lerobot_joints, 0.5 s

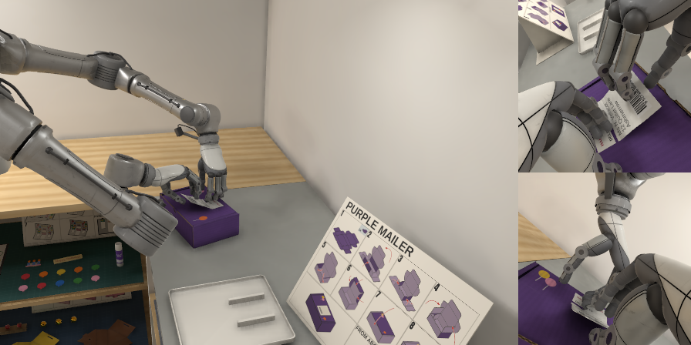R joints 43 24 -88 105 -22 -87 99, 569 24 117, 47 1 -88, 88 5 47, 22, tips 15 30 133, 24 69 135, 7 69 135, -11 67 131. L joints 66 35 -78 81 95 -55 -33, 644 69 94, -11 17 -98, -6 98 18, 41, tips 14 -23 134, 25 -81 136, 6 -79 134, -11 -81 132. Torso joints 834. Base. Camera 131 -1231 817, 43 80 -43, 89 -46 3
{"right_j1.pos": 43.5, "right_j2.pos": 24.2, "right_j3.pos": -87.5, "right_j4.pos": 105.0, "right_j5.pos": -22.1, "right_j6.pos": -87.1, "right_j7.pos": 98.7, "right_grip.pos": 22, "right_thumb_x.pos": 15.3, "right_thumb_y.pos": 30.3, "right_thumb_z.pos": 133.0, "right_index_x.pos": 24.4, "right_index_y.pos": 68.7, "right_index_z.pos": 135.1, "right_middle_x.pos": 6.6, "right_middle_y.pos": 69.2, "right_middle_z.pos": 135.0, "right_ring_x.pos": -11.4, "right_ring_y.pos": 67.0, "right_ring_z.pos": 131.5, "left_j1.pos": 66.1, "left_j2.pos": 35.1, "left_j3.pos": -77.6, "left_j4.pos": 80.8, "left_j5.pos": 94.8, "left_j6.pos": -55.1, "left_j7.pos": -32.8, "left_grip.pos": 39, "left_thumb_x.pos": 14.0, "left_thumb_y.pos": -22.7, "left_thumb_z.pos": 134.3, "left_index_x.pos": 24.9, "left_index_y.pos": -80.7, "left_index_z.pos": 135.8, "left_middle_x.pos": 6.4, "left_middle_y.pos": -78.6, "left_middle_z.pos": 134.4, "left_ring_x.pos": -10.8, "left_ring_y.pos": -81.1, "left_ring_z.pos": 131.7, "t1.pos": 834.5, "forward.pos": 0.0, "left.pos": 0.0, "turn_left.pos": 0.0}

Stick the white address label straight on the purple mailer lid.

{"right_j1.pos": 44.0, "right_j2.pos": 24.4, "right_j3.pos": -87.6, "right_j4.pos": 105.5, "right_j5.pos": -21.4, "right_j6.pos": -87.4, "right_j7.pos": 98.7, "right_grip.pos": 24, "right_thumb_x.pos": 15.6, "right_thumb_y.pos": 29.7, "right_thumb_z.pos": 134.1, "right_index_x.pos": 24.4, "right_index_y.pos": 70.0, "right_index_z.pos": 135.1, "right_middle_x.pos": 6.5, "right_middle_y.pos": 70.3, "right_middle_z.pos": 135.1, "right_ring_x.pos": -11.4, "right_ring_y.pos": 71.2, "right_ring_z.pos": 131.2, "left_j1.pos": 65.9, "left_j2.pos": 34.0, "left_j3.pos": -78.5, "left_j4.pos": 78.9, "left_j5.pos": 94.5, "left_j6.pos": -55.7, "left_j7.pos": -33.0, "left_grip.pos": 47, "left_thumb_x.pos": 13.8, "left_thumb_y.pos": -23.4, "left_thumb_z.pos": 133.8, "left_index_x.pos": 24.8, "left_index_y.pos": -84.9, "left_index_z.pos": 135.9, "left_middle_x.pos": 6.0, "left_middle_y.pos": -88.3, "left_middle_z.pos": 137.8, "left_ring_x.pos": -12.2, "left_ring_y.pos": -82.4, "left_ring_z.pos": 131.8, "t1.pos": 832.9, "forward.pos": -0.2, "left.pos": 0.0, "turn_left.pos": 0.0}
